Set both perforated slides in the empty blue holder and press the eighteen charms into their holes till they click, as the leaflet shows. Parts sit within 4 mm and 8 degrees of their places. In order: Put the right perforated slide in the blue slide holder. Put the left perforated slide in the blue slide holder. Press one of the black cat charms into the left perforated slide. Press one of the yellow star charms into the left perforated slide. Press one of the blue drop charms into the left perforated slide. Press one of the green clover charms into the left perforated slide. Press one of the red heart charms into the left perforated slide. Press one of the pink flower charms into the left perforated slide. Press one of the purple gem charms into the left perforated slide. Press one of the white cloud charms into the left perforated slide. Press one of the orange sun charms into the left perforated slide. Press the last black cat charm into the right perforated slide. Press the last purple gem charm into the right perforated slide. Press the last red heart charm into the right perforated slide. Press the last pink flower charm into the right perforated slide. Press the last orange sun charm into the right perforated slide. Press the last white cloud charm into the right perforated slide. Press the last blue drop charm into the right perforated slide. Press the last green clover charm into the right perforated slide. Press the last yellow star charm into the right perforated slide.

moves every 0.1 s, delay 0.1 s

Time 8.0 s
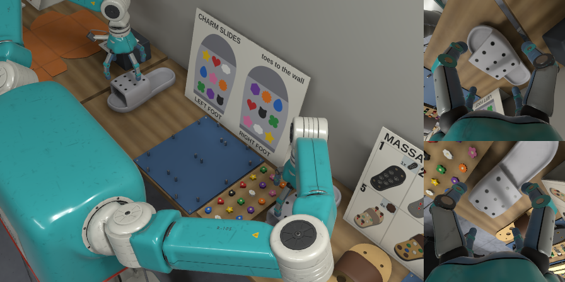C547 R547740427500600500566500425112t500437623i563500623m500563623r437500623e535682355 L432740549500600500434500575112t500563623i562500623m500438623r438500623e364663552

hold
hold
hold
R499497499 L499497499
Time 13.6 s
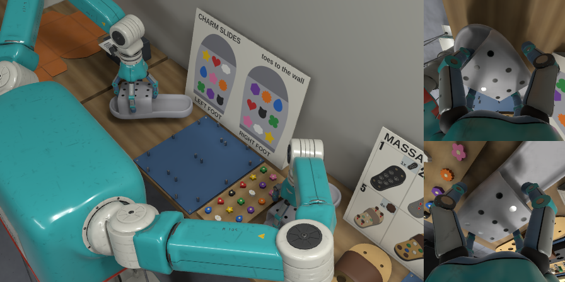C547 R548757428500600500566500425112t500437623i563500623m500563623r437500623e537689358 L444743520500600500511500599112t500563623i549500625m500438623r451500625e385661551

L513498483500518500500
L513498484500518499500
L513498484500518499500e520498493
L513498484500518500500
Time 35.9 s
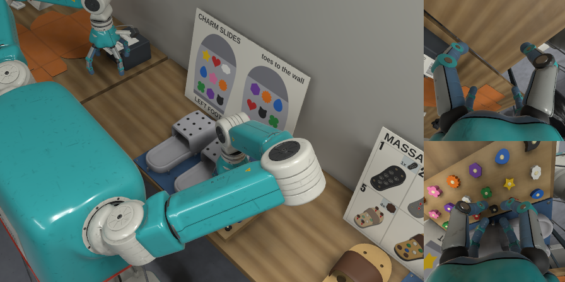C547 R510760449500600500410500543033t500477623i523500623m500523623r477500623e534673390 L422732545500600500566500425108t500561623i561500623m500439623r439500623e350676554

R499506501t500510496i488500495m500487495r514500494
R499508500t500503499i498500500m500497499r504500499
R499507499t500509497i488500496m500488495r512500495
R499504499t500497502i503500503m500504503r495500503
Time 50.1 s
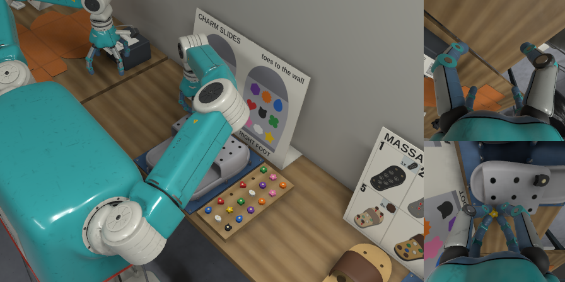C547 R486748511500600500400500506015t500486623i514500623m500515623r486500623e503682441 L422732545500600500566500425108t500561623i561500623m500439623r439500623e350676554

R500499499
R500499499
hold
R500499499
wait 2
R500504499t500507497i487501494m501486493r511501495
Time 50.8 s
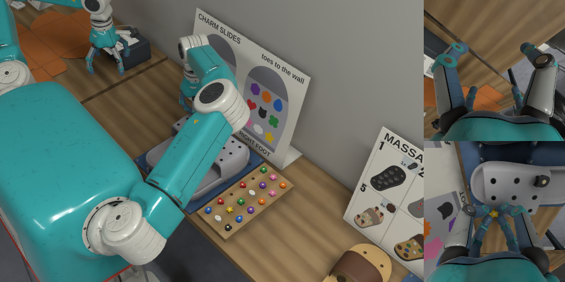C547 R486748511500600500400500506015t500486623i513500623m500515623r486500623e503682441 L422732545500600500566500425108t500561623i561500623m500439623r439500623e350676554

R500508499t500512494i481501489m501480488r518501490
R499512499t500514492i478501487m501477486r520501488
R499515499t500515491i476501485m501475484r523501486
R499515499t500517490i474500483m500473483r525500484
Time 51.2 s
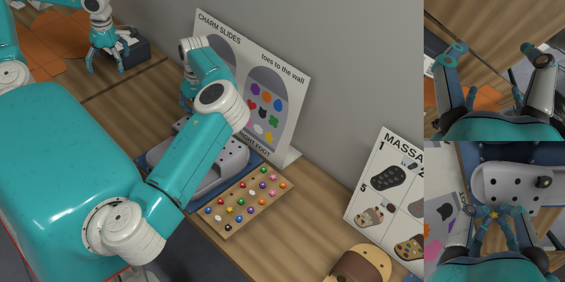C547 R486750511500600501400500506012t500488622i512500622m500514622r487500622e503683441 L421732544500600500566500425108t500561623i561500623m500439623r439500623e350676554

R499512499t500517489i473500482m500472482r526500483
R499504499
R499497498
R499497499
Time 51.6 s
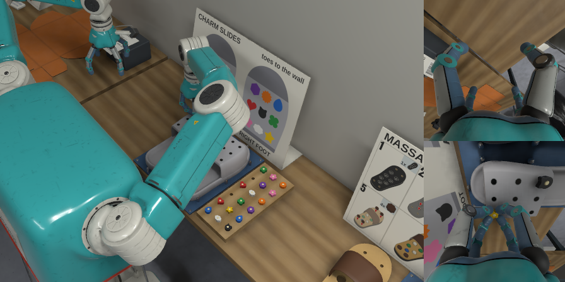C547 R486749511500600500400500506012t500488622i512500622m500514623r487500622e503683441 L422732545500600500566500425108t500561623i561500623m500439623r439500623e350676554

hold
Rt500512494i479500488m500479488r518500490
Ri480500488
Rt500509496i484500492m500484492r514500493
Rt500503498i494500497m500494497r505500497
Rt500500499i501500500m500501500r500500499
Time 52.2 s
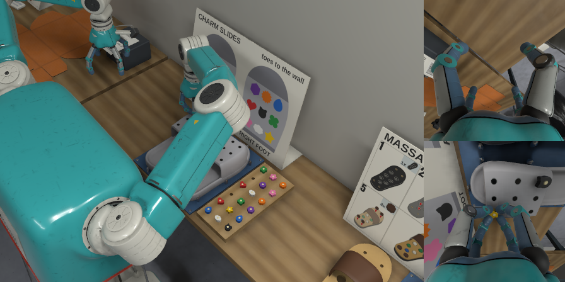C547 R486749510500600500400500506016t500486622i514500623m500516623r485500622e503682441 L422732545500600500566500425108t500561623i561500623m500439623r439500623e350676554

Rt500498500i502500500m500502500r498500500
Rt500497500i503500500m500503500r497500500
Rm500503500
Ri502500500r498500500
Ri502500500r499500500
Ri502500500m500502500
hold
R499498499
R499493499
R500487497i502500500
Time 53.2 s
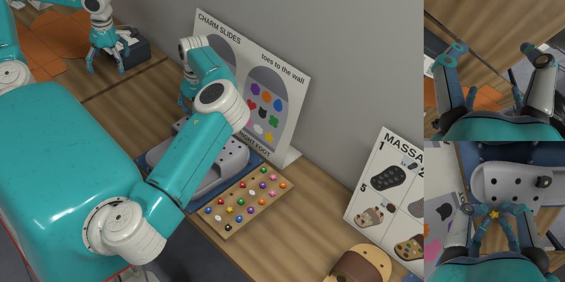C547 R486749510500600500400500506022t500484622i517500623m500519623r483500622e503682441 L422732545500600500566500425108t500561623i561500623m500439623r439500623e350676554

R501485486t500498500i502500500r499500500
R503486472t500497500r498500500
R504490460t500497501r498500501 L499499499
R505496453
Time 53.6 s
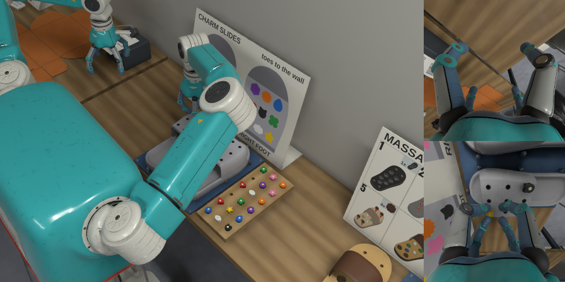C547 R487743502500600500400500506024t500482622i519500623m500520623r482500622e511675432 L422732545500600500566500425108t500561623i561500623m500439623r439500623e350676554

R505499450r499500501
R505499449
R504499449e519485462
R504498450i501500500
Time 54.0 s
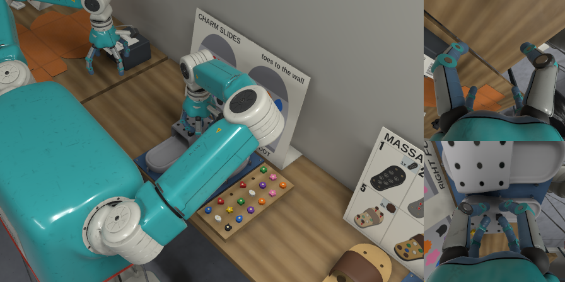C547 R490743481500600501400500506026t500480623i519500623m500520623r480500623e521668416 L421732545500600500566500425108t500561623i561500623m500439623r439500623e350676554

R505498449
R505499450
R505499449
R504500450
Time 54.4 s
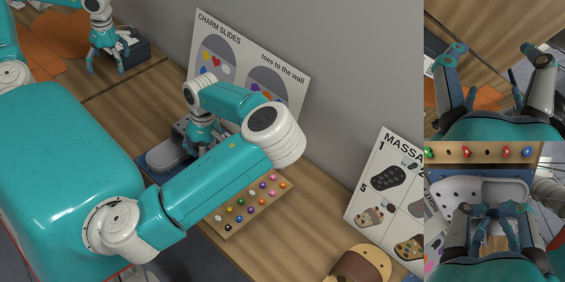C547 R492743459500600501400500506026t500480623i520500623m500520623r480500623e528664397 L421732545500600500566500425108t500561623i561500623m500439623r439500623e350676554

R504506452
R504515456
R503528470
R501537483e508516501
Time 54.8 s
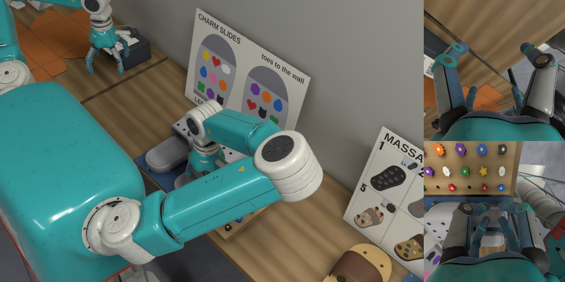C547 R495748439500600501400500506026t500480623i520500623m500520623r480500623e532667383 L421732545500600500566500425108t500561623i561500623m500439623r439500623e350676554

R500534493
R500525497 L500499500
R500516499
R500510500
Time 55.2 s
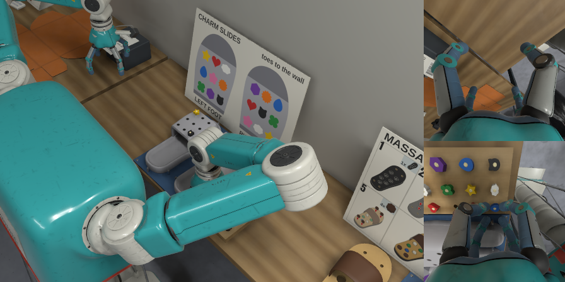C547 R495762436500600500400500505026t500480623i520500623m500520623r480500623e534673387 L422732545500600500566500425108t500561623i561500623m500439623r439500623e350676554

R499505500
R499501500
hold
hold
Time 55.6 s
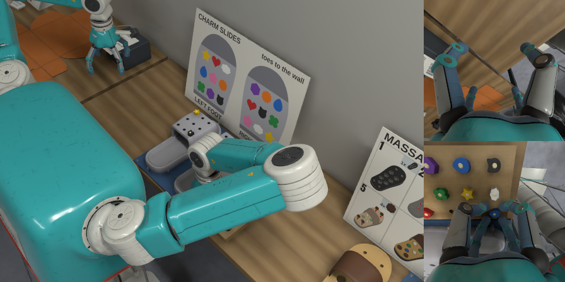C547 R495764437500600500400500506026t500480623i520500623m500520623r480500623e535674388 L422732545500600500566500425108t500561623i561500623m500439623r439500623e350676554

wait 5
Rt500505500i496500500m500496500r505500500
hold
Rt500505500i496500500m500496500r505500500
Rt500505500i496500500m500496500r506500500
Rt500505500i496500500m500496500r506500500
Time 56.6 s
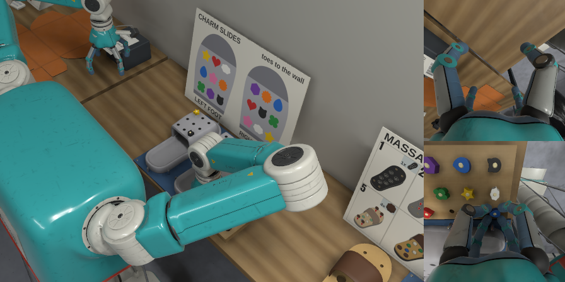C547 R495764437500600500400500506017t500486623i516500623m500516623r485500623e535674388 L422732545500600500566500425108t500561623i561500623m500439623r439500623e350676554

Rt500505500i496500500m500495500r506500500
Rt500502499i498500499m500497499r504500498
Rt500506496i493500496m500492496r508500495
Rt500508495i490500494m500489494r511500493
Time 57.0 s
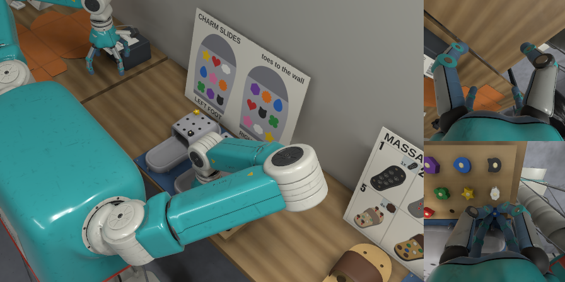C547 R495764437500600500400500506014t500488624i515500624m500515624r488500625e535674388 L422732545500600500566500425108t500561623i561500623m500439623r439500623e350676554

R499499500i490500495
R499496500t500507496i491500496m500491495r510500495
R499490500
R499480499
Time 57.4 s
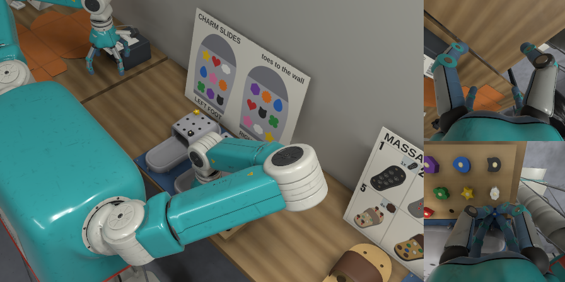C547 R495763437500600500400500506012t500488623i514500623m500514623r488500623e534673387 L422732545500600500566500425108t500561623i561500623m500439623r439500623e350676554

R500469499
R499462505
R496459515e489478501
R494467528e489482518
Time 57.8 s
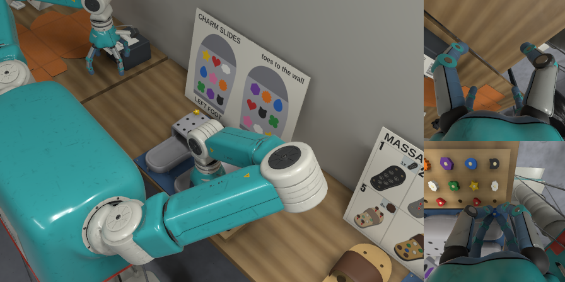C547 R495750438500600500400500506012t500488623i514500623m500514623r488500623e531665384 L422732545500600500566500425108t500561623i561500623m500439623r439500623e350676554

R492482540e490491535
R490494546
R490498548
R489498549
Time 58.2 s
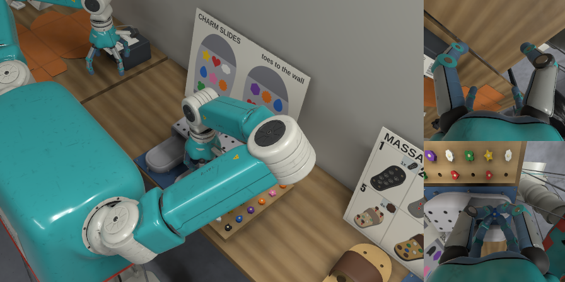C547 R491743453500600500400500506012t500488623i514500623m500514623r488500623e527663396 L422732545500600500566500425108t500561623i561500623m500439623r439500623e350676554

R489499549
R490499549501499500500
R490499549
R489499549
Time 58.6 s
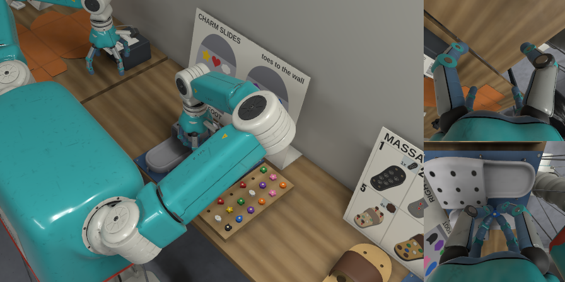C547 R486743477500600500400500505012t500488623i514500623m500514623r488500623e519668419 L422732545500600500566500425108t500561623i561500623m500439623r439500623e350676554

R489499548
R490499546
R491499542
R493501531
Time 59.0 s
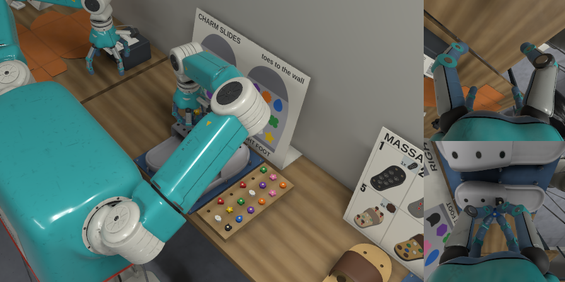C547 R481743498500600500400500505012t500488623i514500623m500514623r488500623e508674435 L422732545500600500566500425108t500561623i561500623m500439623r439500623e350676554

R496504518
R499505507
R500503502
hold
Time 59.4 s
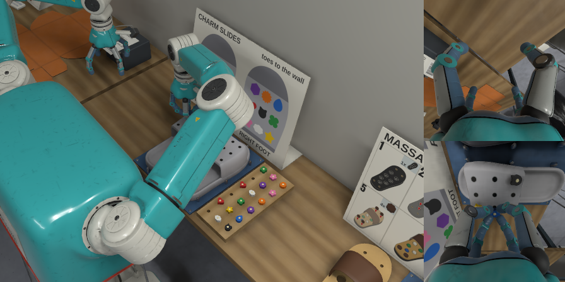C547 R480745505500600500400500505012t500488623i514500623m500514623r488500623e504677438 L422732545500600500566500425108t500561623i561500623m500439623r439500623e350676554

hold
hold
hold
R499500499
R499502499
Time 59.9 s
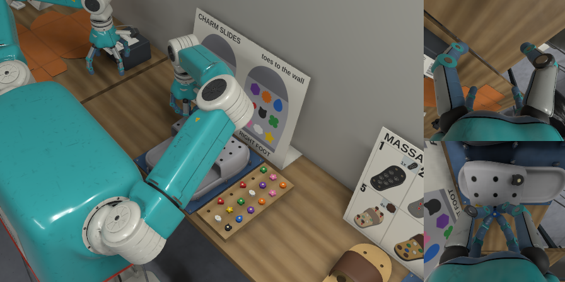C547 R480746505500600500400500505012t500488623i514500623m500514623r488500623e505677438 L422732545500600500566500425108t500561623i561500623m500439623r439500623e350676554

R499505499
R499507499
hold
hold
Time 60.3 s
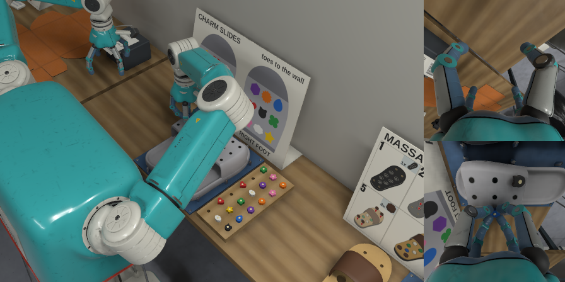C547 R480748505500600500400500505012t500488623i514500623m500514623r488500623e505678439 L422732545500600500566500425108t500561623i561500623m500439623r439500623e350676554

hold
R499503500t500511494i484500492m501483491r516500491
R499508500t500518489i476500484m501475483r525500483
R500511499t500519488i474500482m501473482r527500481
R500514499m501474482r526500482
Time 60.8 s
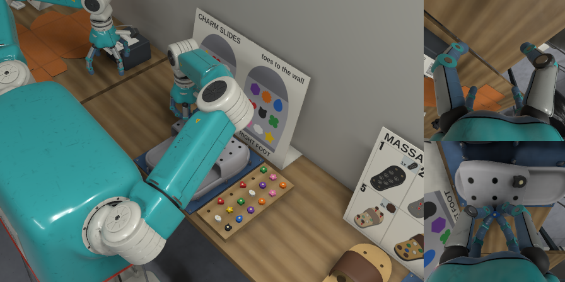C547 R479749505500600501400500505011t500489623i513500622m500513622r489500622e505679439 L421732544500600500566500425108t500561623i561500623m500439623r439500623e350676554

R500514499r526500481
R500512499m500474483
R500504499
R500497499
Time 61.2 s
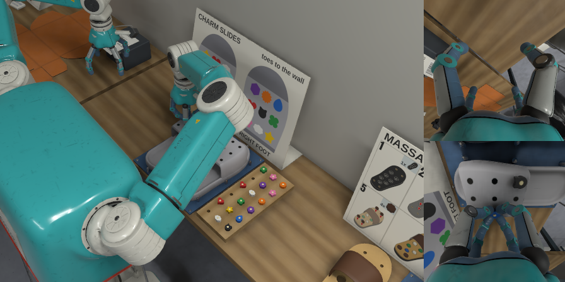C547 R480750505500600501400500505010t500489622i513500621m500513622r489500622e505679439 L421732544500600500566500425108t500561623i561500623m500439623r439500623e350676554

R500496499
hold
hold
hold
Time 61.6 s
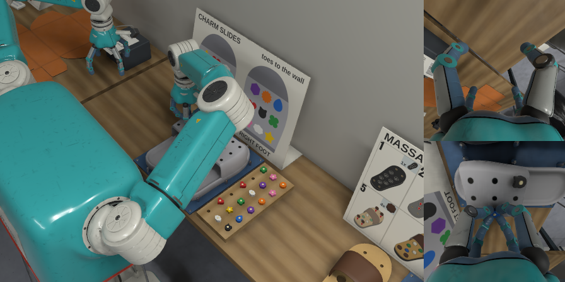C547 R480749505500600500400500505011t500489622i513500622m500513622r489500622e505679439 L422732545500600500566500425108t500561623i561500623m500439623r439500623e350676554

Rt500515491i480500488m500480488r521500487
Rt500505498i493500497m500493497r508500497
Rt500499500i501500500m500501500r499500500
Rt500498500i502500500m500502500r498500500
Rt500497499i503500499m500503499r497500499
Rt500496499i503500499m500503499r497500499
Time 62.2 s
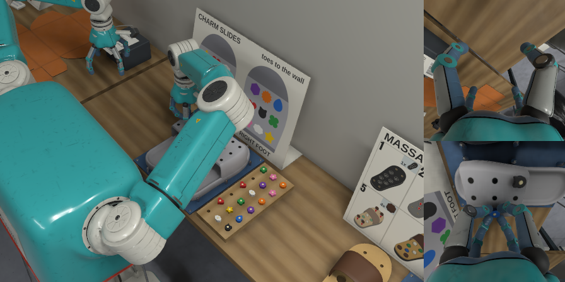C547 R480749505500600500400500505016t500486623i516500622m500516623r487500623e505679439 L422732545500600500566500425108t500561623i561500623m500439623r439500623e350676554

Rt500495500i505500500m500505500r494500500
Ri503500501m500503501
R499498499t500497501
R499493499
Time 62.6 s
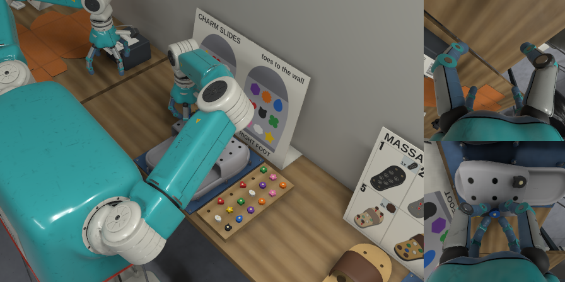C547 R480749505500600500400500505025t500481623i520500622m500520623r481500623e505679439 L422732545500600500566500425108t500561623i561500623m500439623r439500623e350676554

R501488498
R511486492
R522487484
R533491477
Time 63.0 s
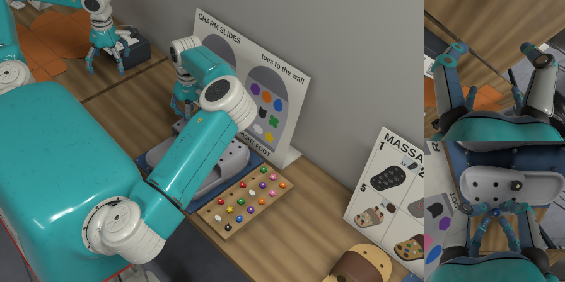C547 R485744502500600501400500505026t500480623i520500623m500520623r480500623e509675434 L422732545500600500566500425108t500561623i561500623m500439623r439500623e350676554

R538496472
R541499470
R540499471
R540499471
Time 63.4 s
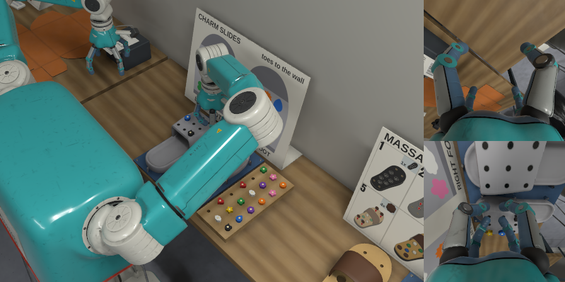C547 R502743490500600501400500505026t500480623i520500623m500520623r480500623e521674421 L422732545500600500566500425108t500561623i561500623m500439623r439500623e350676554

R541499471
R541499470
R540500470499501500500
R538506472e512502473
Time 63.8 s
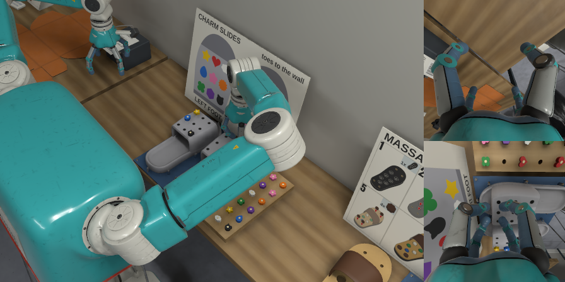C547 R520743478500600500400500505026t500480623i520500623m500520623r480500623e529674407 L422732545500600500566500425108t500561623i561500623m500439623r439500623e350676554

R535514475
R524527482
R514537489
R505533495
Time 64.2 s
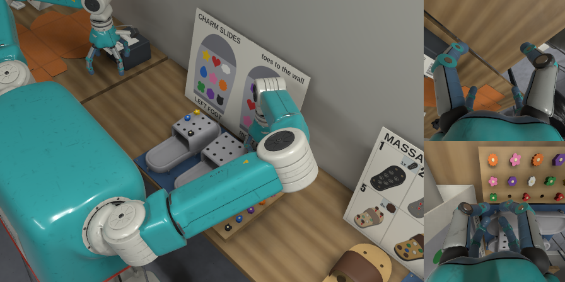C547 R532755470499600500400499506026t500480623i520500623m500520623r480500623e533680401 L422732545500600500566500425108t500561623i561500623m500439623r439500623e350676554

R501525498
R499516500
R499509500
R499505500
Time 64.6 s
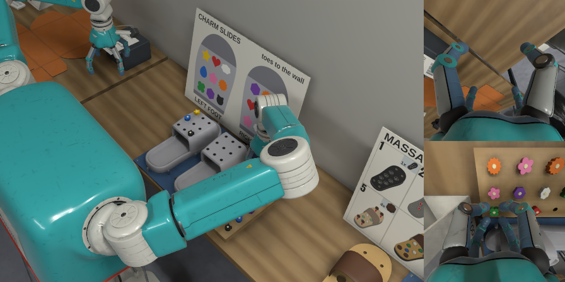C547 R532763470500600500400500506026t500480623i520500623m500520623r480500623e534684402 L422732545500600500566500425108t500561623i561500623m500439623r439500623e350676554

hold
hold
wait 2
Rt500505500i496500500m500496500r504500500
hold
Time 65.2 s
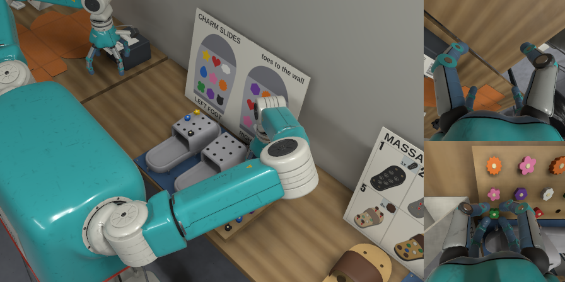C547 R532764470500600500400500506025t500481623i520500623m500520623r480500623e534684402 L422732545500600500566500425108t500561623i561500623m500439623r439500623e350676554

Rt500505500m500496500r505500500
Rt500505500i496500500m500496500r505500500
R500499499i496500501m500495500r505500500
Rt500500499m500501500r500500499
Rt500503498i498500499m500496498r504500498
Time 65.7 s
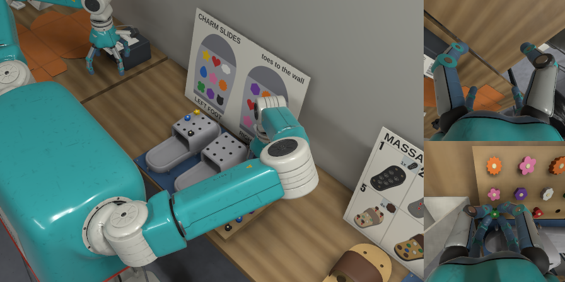C547 R532764470500600500400500506016t500486624i515500624m500516624r485500624e534684402 L422732545500600500566500425108t500561623i561500623m500439623r439500623e350676554

Rt500507496i493500495m500490495r509500495
Rt500508497i492500495r510500496
Rt500506498i494500497m500492497r508500497
R499495500
